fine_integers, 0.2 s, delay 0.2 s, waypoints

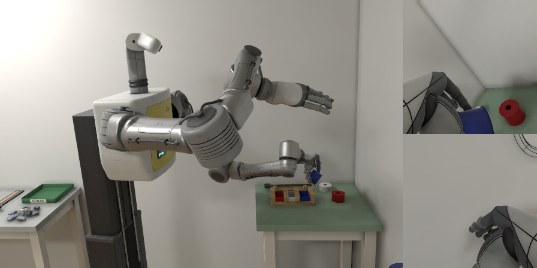R 612 -5 544, 46 76 -47, 86 -51 1, 104, tips 9 -10 133, 25 112 135, 7 113 135, -11 113 131. L 636 441 138, 18 30 -94, -48 -81 -35, 35, tips 12 -13 134, 16 -81 135, 7 -48 68, -11 -46 60. Base. Camera 606 -1111 732, -28 93 -24, 96 27 -8
61179,-453,54355,-20211,-11544,-12263,10370,876,-997,13307,2490,11224,13492,654,11267,13535,-1139,11307,13135,63592,44129,13846,-26999,7371,-1317,3528,1246,-1316,13386,1592,-8080,13537,683,-4849,6785,-1083,-4620,6017,0,0,0

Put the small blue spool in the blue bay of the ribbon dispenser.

61186,-458,54354,-20209,-11543,-12281,10370,877,-993,13308,2491,11222,13493,655,11266,13535,-1140,11305,13136,61737,45158,13346,-28402,4352,-4045,2002,1348,-3628,12987,1844,-5967,13125,683,-4827,6783,-1080,-4582,6026,77,-37,-1
